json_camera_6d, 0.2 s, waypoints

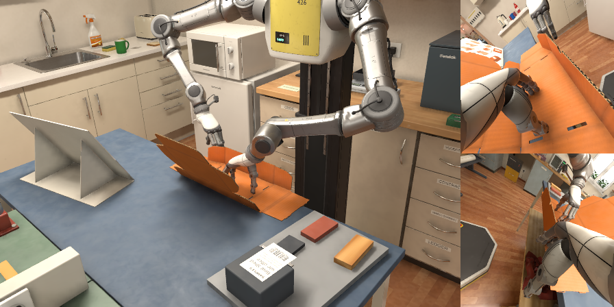R -59 -27 1672, 9 89 46, 45 37 -81, 104, tips 9 -10 133, 25 108 136, 6 113 135, -11 113 132. L 42 110 1411, 4 89 45, 80 23 -55, 75, tips 11 -5 134, 25 -96 136, 6 -96 135, -12 -98 131. Base. Camera 1592, -6 -89 -45
{"right": {"position": [-0.059, -0.027, 1.672], "rotation": [0.886, -0.277, 0.370, 0.455, 0.373, -0.809], "gripper": 0.104, "thumb": [0.009, -0.010, 0.133], "index": [0.025, 0.108, 0.136], "middle": [0.006, 0.113, 0.135], "ring": [-0.011, 0.113, 0.132]}, "left": {"position": [0.042, 0.110, 1.411], "rotation": [0.593, -0.384, 0.708, 0.804, 0.235, -0.546], "gripper": 0.075, "thumb": [0.011, -0.005, 0.134], "index": [0.025, -0.096, 0.136], "middle": [0.006, -0.096, 0.135], "ring": [-0.012, -0.098, 0.131]}, "base": [0.000, 0.000, 0.000]}

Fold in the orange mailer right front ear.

{"right": {"position": [-0.080, -0.020, 1.648], "rotation": [0.831, -0.343, 0.437, 0.546, 0.351, -0.761], "gripper": 0.104, "thumb": [0.009, -0.010, 0.133], "index": [0.025, 0.112, 0.135], "middle": [0.007, 0.113, 0.135], "ring": [-0.011, 0.114, 0.131]}, "left": {"position": [0.044, 0.119, 1.417], "rotation": [0.597, -0.392, 0.700, 0.801, 0.244, -0.547], "gripper": 0.060, "thumb": [0.013, -0.014, 0.134], "index": [0.025, -0.096, 0.136], "middle": [0.008, -0.102, 0.137], "ring": [-0.012, -0.098, 0.131]}, "base": [0.000, 0.000, 0.000]}
